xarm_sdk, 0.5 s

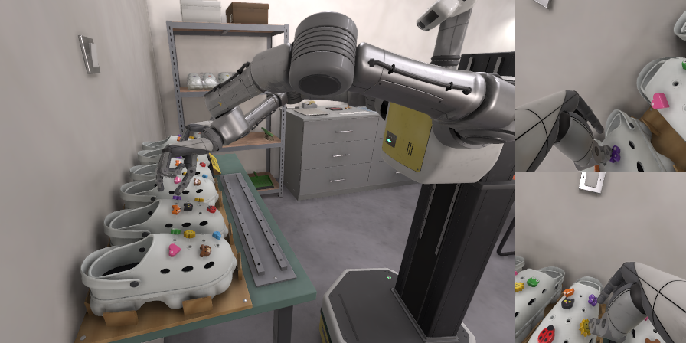R 811 -174 131, 30 46 -84, 91 12 39, 15, tips 15 29 134, 16 74 136, 7 47 80, -11 44 71. L 787 153 147, 26 50 -82, -89 -21 -41, 12, tips 15 -31 134, 16 -71 136, 7 -47 80, -11 -43 71. Camera 586 733 430, -3 -92 -39, -100 3 -1
right.set_servo_cartesian([810.6, -174.4, 131.1, 154.8, -22.5, 107.5])
right.set_gripper_position(124)
right.move_thumb(15.0, 28.8, 134.2)
right.move_index(16.1, 73.5, 135.7)
right.move_middle(7.0, 46.9, 80.3)
right.move_ring(-10.7, 43.9, 70.7)
left.set_servo_cartesian([787.0, 153.0, 146.8, -153.6, 23.1, -65.5])
left.set_gripper_position(100)
left.move_thumb(15.3, -30.6, 134.1)
left.move_index(15.9, -71.2, 135.8)
left.move_middle(7.1, -46.7, 80.3)
left.move_ring(-10.7, -43.4, 71.1)

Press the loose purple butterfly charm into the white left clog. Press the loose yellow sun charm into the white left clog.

right.set_servo_cartesian([808.3, -169.7, 114.3, 154.8, -22.5, 107.5])
right.set_gripper_position(135)
right.move_thumb(14.9, 26.7, 134.8)
right.move_index(15.9, 73.0, 135.6)
right.move_middle(6.9, 47.1, 80.6)
right.move_ring(-10.7, 44.2, 70.4)
left.set_servo_cartesian([785.7, 158.5, 130.6, -153.6, 23.1, -65.5])
left.set_gripper_position(112)
left.move_thumb(14.8, -29.1, 134.4)
left.move_index(15.7, -70.7, 135.7)
left.move_middle(7.1, -46.8, 80.6)
left.move_ring(-10.7, -43.8, 70.7)
